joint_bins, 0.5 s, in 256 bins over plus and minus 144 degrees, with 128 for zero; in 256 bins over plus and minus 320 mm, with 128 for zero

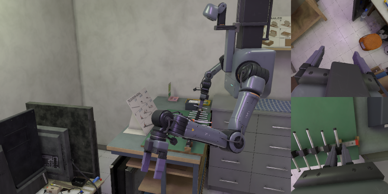R joints 71 121 -115 116 -36 -8 -87, 154 -597 97, 19 -5 -98, -26 -97 0, 19. L joints 21 29 17 90 9 -98 -3, 524 622 242, 21 42 -88, 53 -81 -26, 94. Torso joints 533. Base. Camera 473 1399 769, 8 -96 -28, -100 -8 -2

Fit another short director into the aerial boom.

128 127 126 127 130 128 127 0 128 128 128 128 128 128 128 255 128 128 128 128
